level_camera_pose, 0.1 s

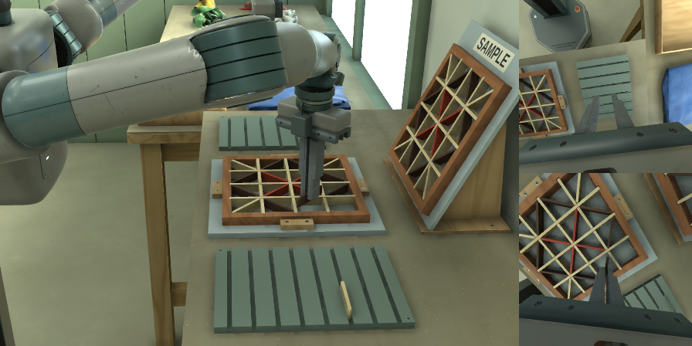R 96 553 1077, 0 100 0, 76 0 -65, 5. L 9 447 1501, 0 100 0, -4 0 100, 30. Camera 602, 0 43 90, 100 0 0
R524638519500600500576500435005 L502612625500600500496500600030

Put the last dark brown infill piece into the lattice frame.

R525640521500600500575500433000
